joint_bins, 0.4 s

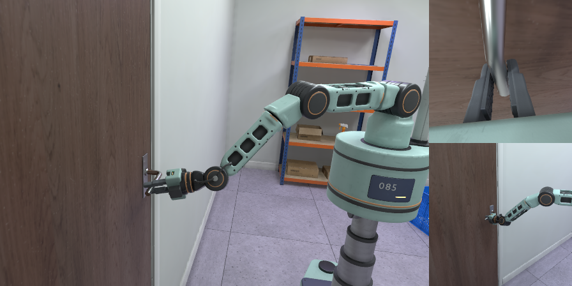R joints 58 85 -4 51 -139 38 49, 410 -824 999, 11 -97 -21, -31 17 -94, 16. Torso joints 324. Camera 1245 -501 1416, -95 -12 -28, -14 99 6

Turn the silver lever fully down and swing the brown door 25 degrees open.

123 140 118 114 161 128 51 0 127
